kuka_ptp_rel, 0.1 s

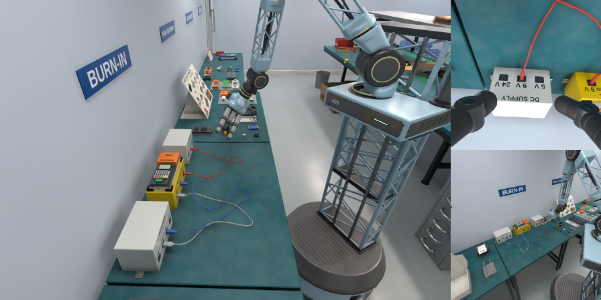R joints 34 39 -10 133 -31 -29 -72, 537 -382 193, 52 -25 -82, 44 90 0, 66, tips 0 -46 172, 30 124 157, 0 44 173, -30 125 157. Torso joints 661. Base. Camera 990 620 756, -35 -76 -55, -90 43 -2

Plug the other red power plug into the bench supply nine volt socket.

END
